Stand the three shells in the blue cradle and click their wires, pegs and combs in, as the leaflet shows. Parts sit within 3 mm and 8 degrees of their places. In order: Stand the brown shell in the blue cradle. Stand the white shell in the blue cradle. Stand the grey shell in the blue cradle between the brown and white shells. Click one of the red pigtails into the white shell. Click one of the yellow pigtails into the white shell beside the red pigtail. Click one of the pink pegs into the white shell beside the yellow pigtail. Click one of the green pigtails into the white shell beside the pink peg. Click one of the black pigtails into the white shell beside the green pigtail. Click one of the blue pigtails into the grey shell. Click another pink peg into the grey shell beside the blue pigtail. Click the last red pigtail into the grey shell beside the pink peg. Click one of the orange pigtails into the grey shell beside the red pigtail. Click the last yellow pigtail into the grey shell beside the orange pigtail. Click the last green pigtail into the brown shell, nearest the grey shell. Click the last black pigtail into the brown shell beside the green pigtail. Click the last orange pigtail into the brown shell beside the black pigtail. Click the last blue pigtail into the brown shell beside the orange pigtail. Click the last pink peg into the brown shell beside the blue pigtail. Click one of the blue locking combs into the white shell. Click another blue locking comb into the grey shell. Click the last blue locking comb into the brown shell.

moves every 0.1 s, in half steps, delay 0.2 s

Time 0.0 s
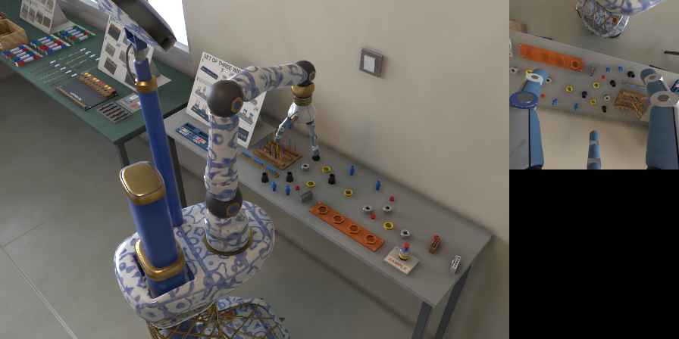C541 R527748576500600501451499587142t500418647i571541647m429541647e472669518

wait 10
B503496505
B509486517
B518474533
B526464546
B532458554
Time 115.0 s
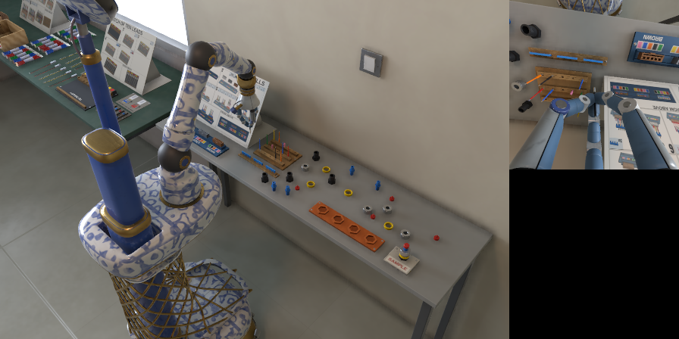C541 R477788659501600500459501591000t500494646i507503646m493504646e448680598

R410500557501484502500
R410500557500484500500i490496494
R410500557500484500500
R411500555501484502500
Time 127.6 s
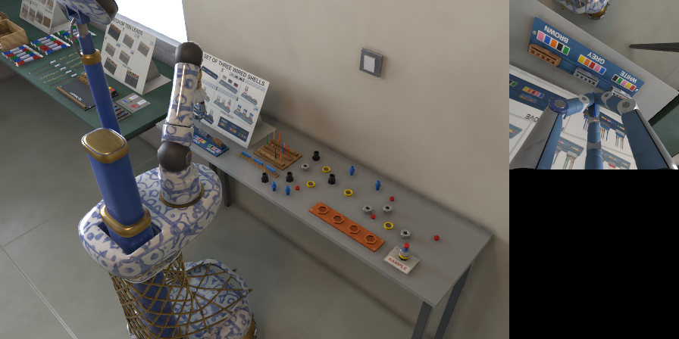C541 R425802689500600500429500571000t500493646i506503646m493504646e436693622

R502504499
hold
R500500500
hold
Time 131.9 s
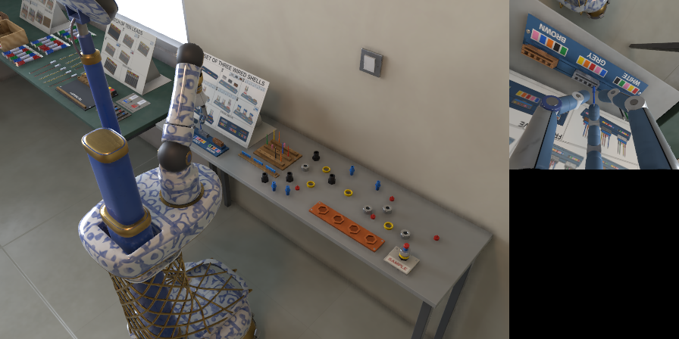C541 R425799688499600500429499571016t500484647i514508646m486508646e436692621

R571478445497506500500
R582494437498506501500
R586500434500506500500
R587500433499506498500
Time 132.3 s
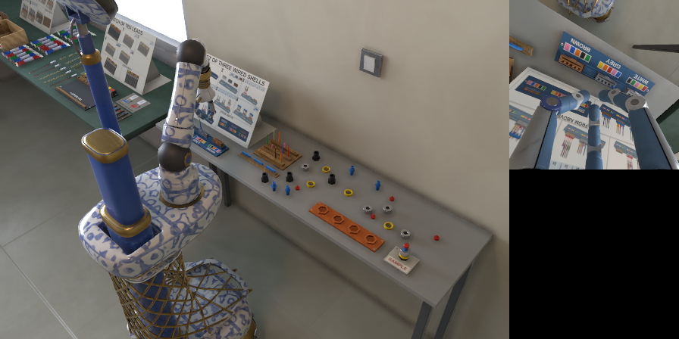C541 R437793679499600500432499573017t500484647i514508646m486508646e439686613

R588498435499506498500
R590500436498506501500
R592500442498506501500
R597500453499506498500
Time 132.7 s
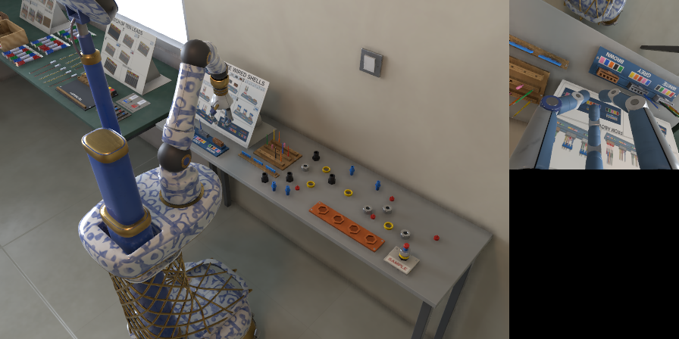C541 R459793663499600500436499577017t500484647i514508646m486508646e446680600

R602500465499506498500
R605500475499506498500
R607500488499506498500
R608500500
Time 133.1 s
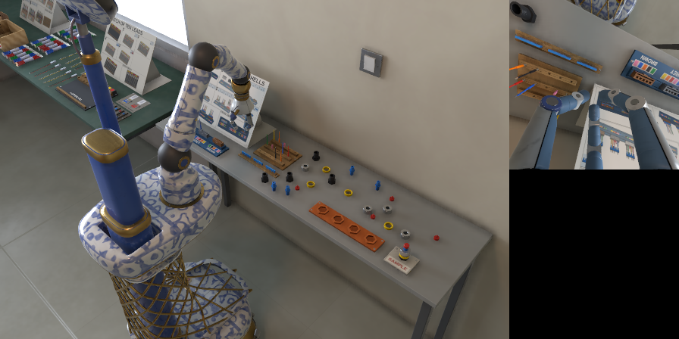C541 R481793655499600500439499579017t500484647i514508646m486508646e453681596

R609500510500504500500
R607502514502504499500
R601506516500504497500
R589512515
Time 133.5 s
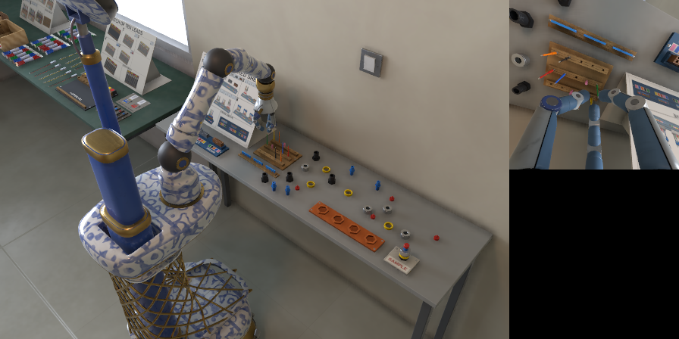C541 R501793656499600500441499581017t500484647i514508646m486508646e462687598

R557522509
R524528505
R504518502502502499500
hold
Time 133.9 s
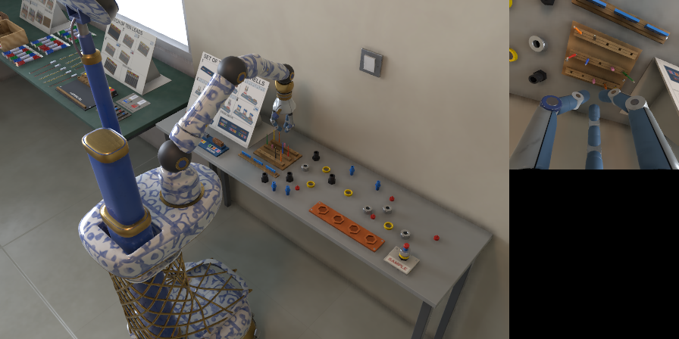C541 R517798658499600499442500582017t500484647i514508646m486508646e472697602

hold
R498500501
hold
hold
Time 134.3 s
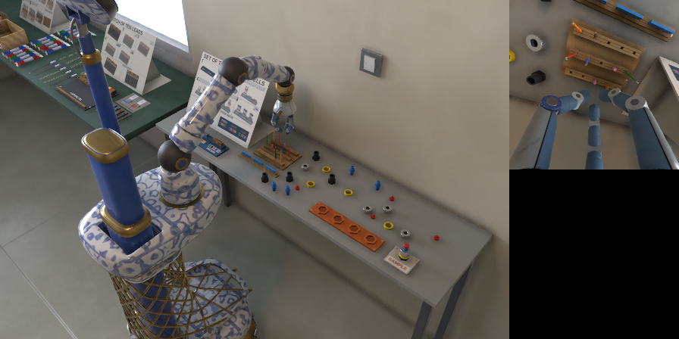C541 R517798659500600500443500582017t500484647i514508646m486508646e473697602

hold
R498510501
R498524501
R498538501
R498548501
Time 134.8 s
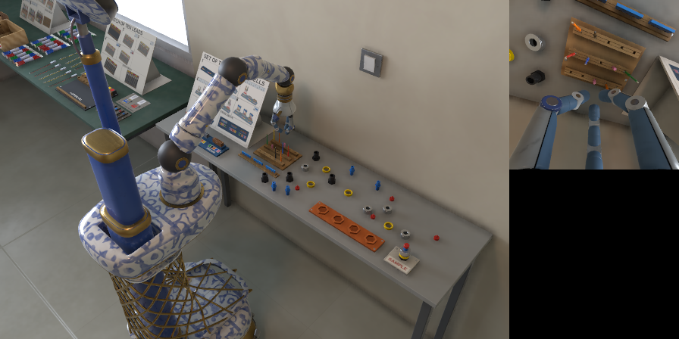C541 R517800659500600500443500582017t500484647i514508646m486508646e473698603

R499554498
R499552498
R500540500
R500526500
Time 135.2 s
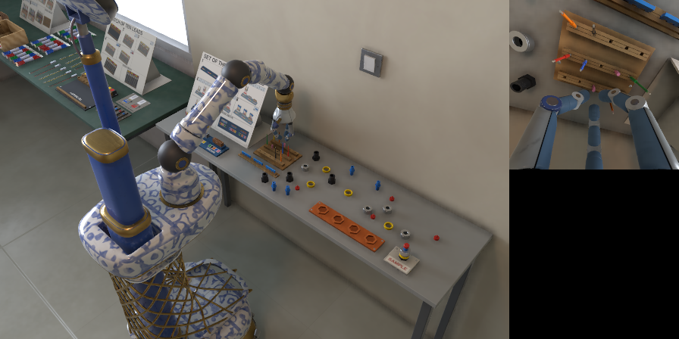C541 R517811659499600500443500582017t500484647i514508646m486508646e476703606

R502514499
hold
hold
Rt500503500i498499500m502499500
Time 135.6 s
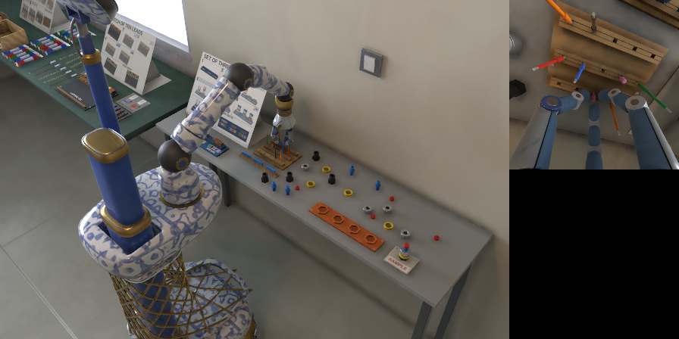C541 R517816659500600500443500582017t500484647i514508646m486508646e477705607

Rt500505500i496498500m504498500
Rt500505500
Rt500505500i496498500m504497500
Rt500505500i496498500m504497500
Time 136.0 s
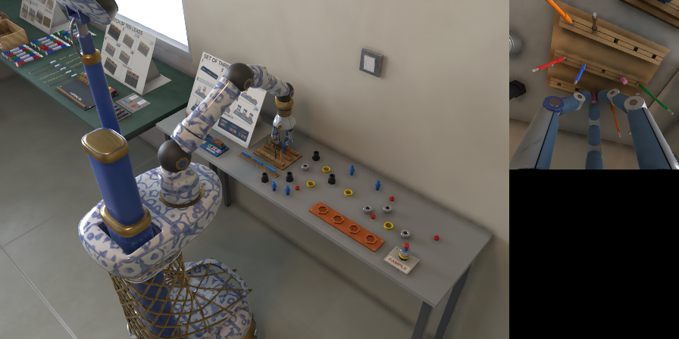C541 R517816659500600500443500582012t500487647i512507646m488507647e477705607

Rt500505500i496498500m504497500
Ri496497500m502499500
Rt500503498i496497497m505497497
Rt500507495i492495494m509495494
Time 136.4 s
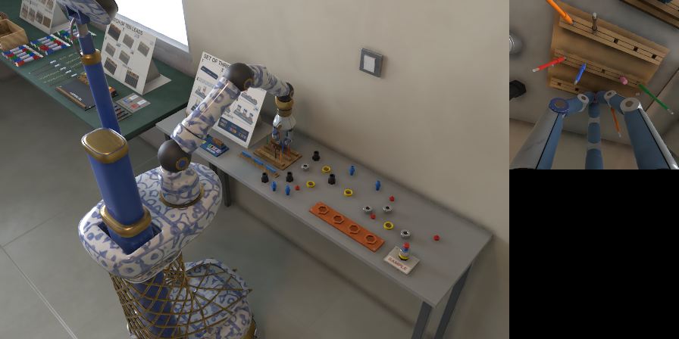C541 R517816659500600500443500582004t500492648i509506647m491505648e477705606

Rt500510493i488493491m513492491
Rt500510494m512493492
Rt500509495i489494493
hold
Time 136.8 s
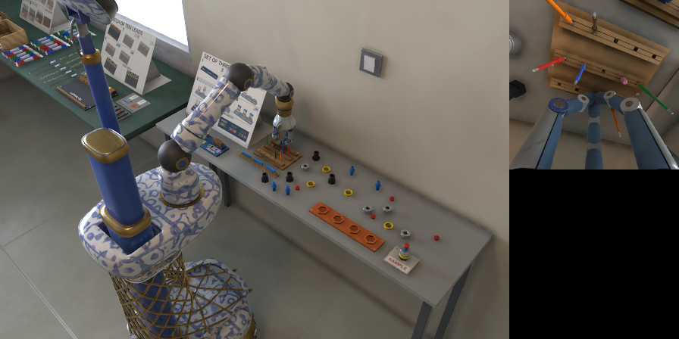C541 R517816659500600500443500582002t500492646i508505646m492504646e477705607

hold
R500482500
R500460500
R499436498
R497420500
R478414501500498500500
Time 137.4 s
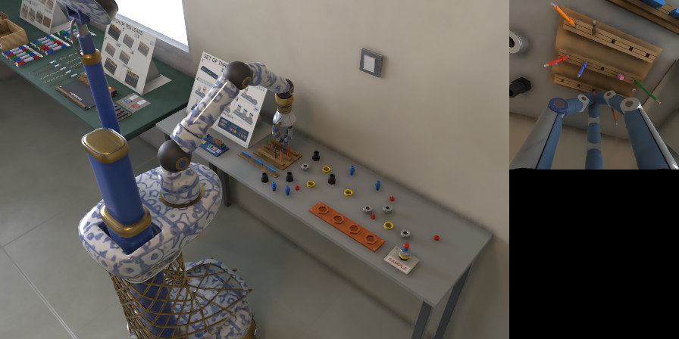C541 R517808659500600500443500582002t500492646i508505646m492504646e475701605

R454420505
R422450507500496500500
R400480508498494501500
R389494510498494501500
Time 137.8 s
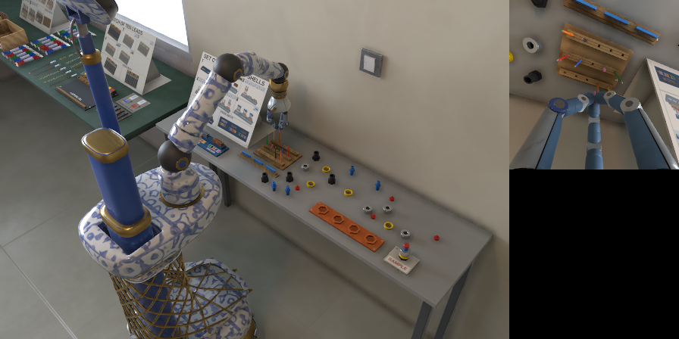C541 R510793659500600501442500582002t500492646i508505646m492504646e469693601

R386498509498494501500
R389500510498494501500
R390500514498494501500
R390500521
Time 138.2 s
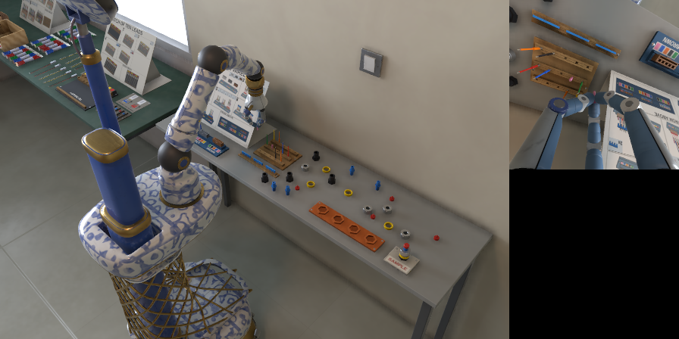C541 R483792662501600500438500578002t500492646i508505646m492504646e455684600

R392500527501494502500
R394500536501492502500
R399500545500494500500
R399500552498494501500
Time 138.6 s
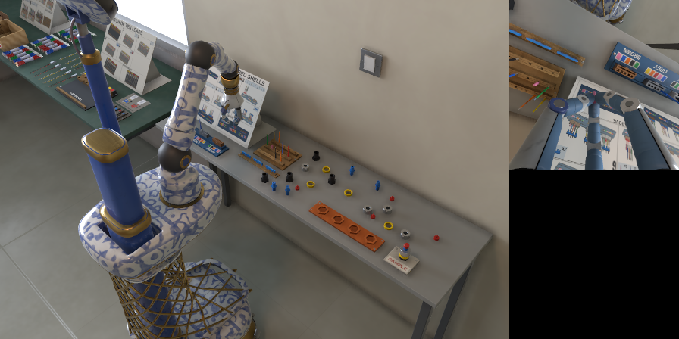C541 R459792667501600500435500576002t500492646i508505646m492504646e446681602

R403500554500492503500
R407500556501492502500
R411504555500494500500
R435528543501496502500
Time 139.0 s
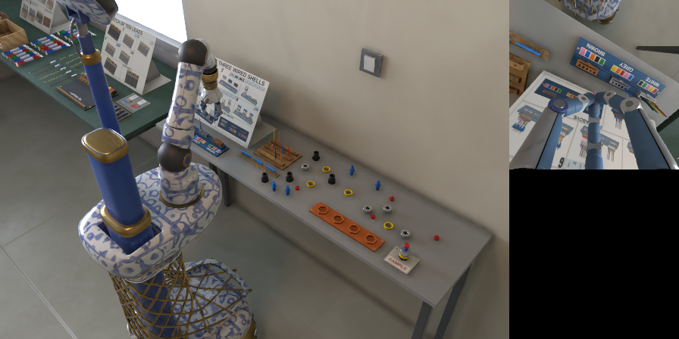C541 R438792679500600500431500572002t500492646i508505646m492504646e440685611

R464552522
R485556509503498500500
R492548506
R495540506
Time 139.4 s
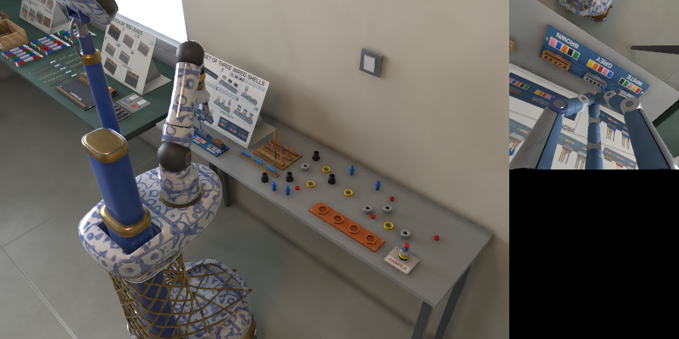C541 R428800685500600499429500571002t500492646i508505646m492504646e437690618

R496532505
R497518502
R498506501500500500500
R500500500
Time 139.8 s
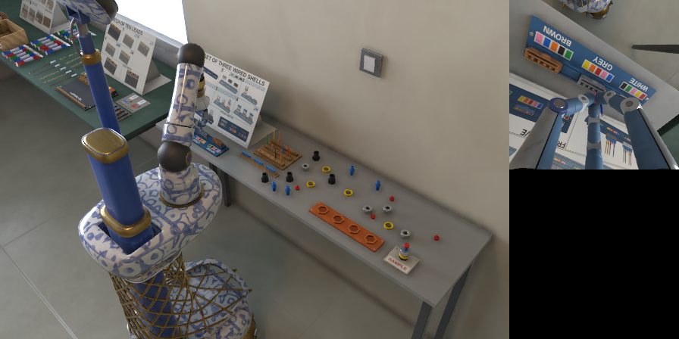C541 R427808686500600500429500570002t500492646i508505646m492504646e437694623

hold
hold
R500502500505500496500
R498506501507500492500
R497508502
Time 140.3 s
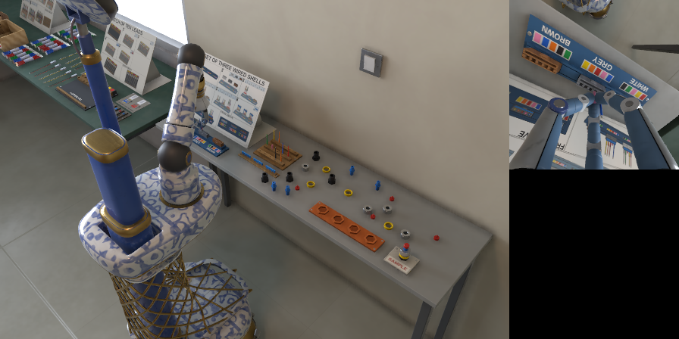C541 R427808686500600500429500571002t500492646i508505646m492504646e436694623

R501508504
R502508503502500499500
R500506500
hold
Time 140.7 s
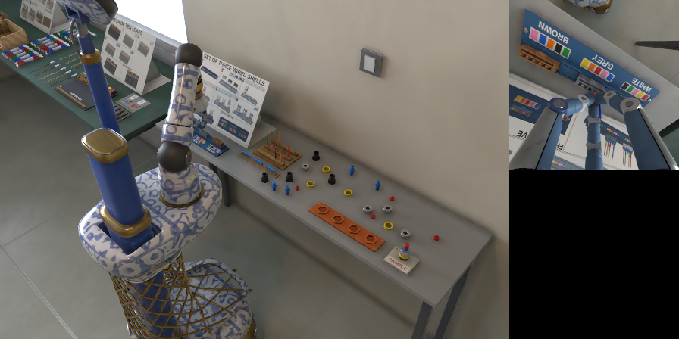C541 R427810687504600503429500571002t500492646i508505646m492504646e435694624

hold
hold
R499510498
R499518498
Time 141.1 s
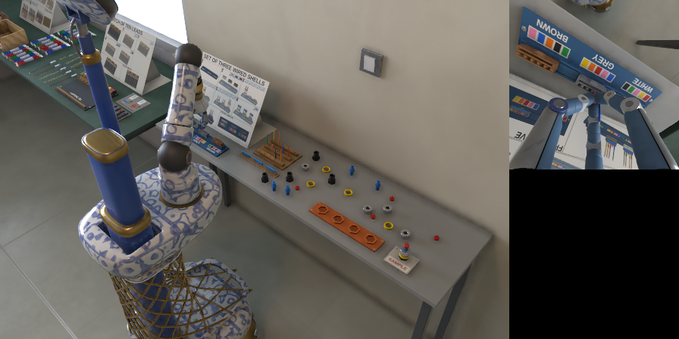C541 R427810687504600504429500571002t500492646i508505646m492504646e435694624

R500520497
R502520499
R500518500
R500520500
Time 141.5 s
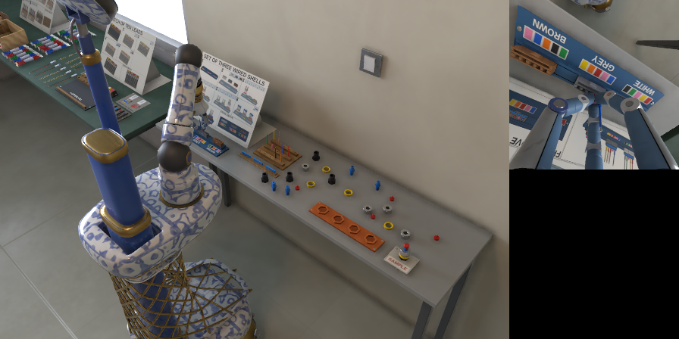C541 R427813687504600504429500570001t500492646i508505645m492504646e435695625

R500518500
hold
hold
R500510500t500504498i494497497m506497497
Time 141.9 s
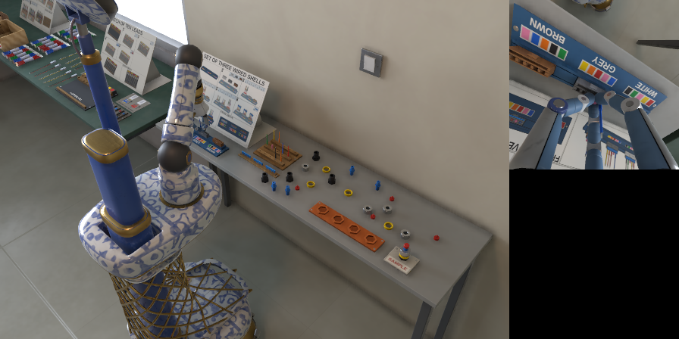C541 R427814687504600504429500571001t500493645i508505645m492504646e434696626

R500508500t500501500i499500500m501500500
R500506500t500499500i501500500m499500500
R500504500t500498500i501501500m499501500
R500502500t500497500i502501500m498501500
R500498500t500497500i503502500m498501500
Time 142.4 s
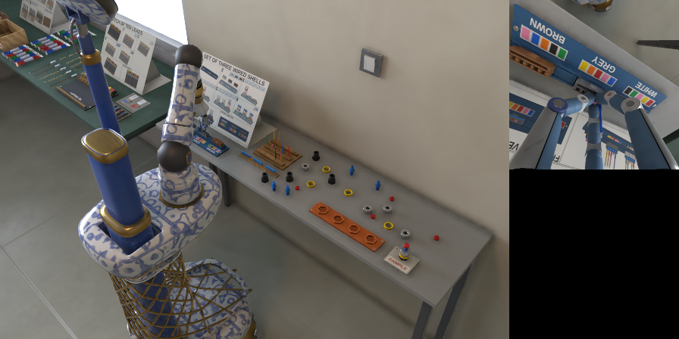C541 R427814687504600504429500570004t500492645i509506645m491505646e434696626

Rt500495500i504502500m497502499
Rt500496500m497501500
Rt500496501i502501501m497502500
Rm498501501
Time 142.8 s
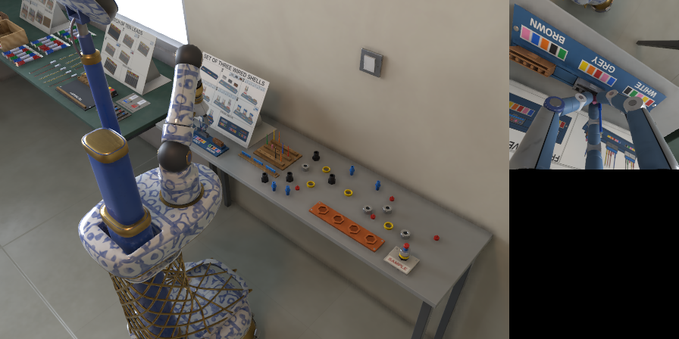C541 R427814687504600503429500570009t500488645i511507645m489506646e434696626

R500496500t500498501i501500501
R500482500i501500501
R500462500
R500438500
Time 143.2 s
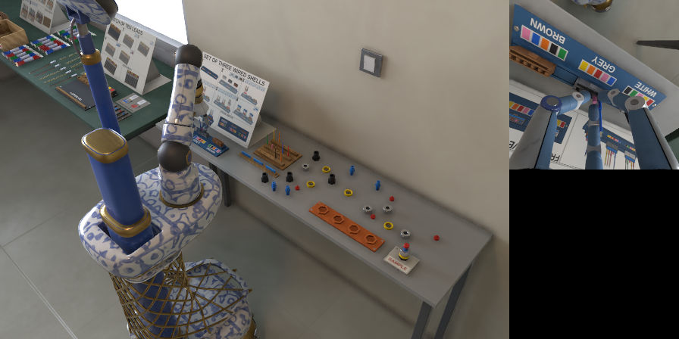C541 R427813687504600503429500571016t500484646i514508646m486508646e434695625

R503422498t500501500i498499500m501499500
R523426487498502501500t500503499i496498498m504498498
R547440476498506501500t500501500i499499500m501500500
R575466463498508501500t500502499i496498498m504498498
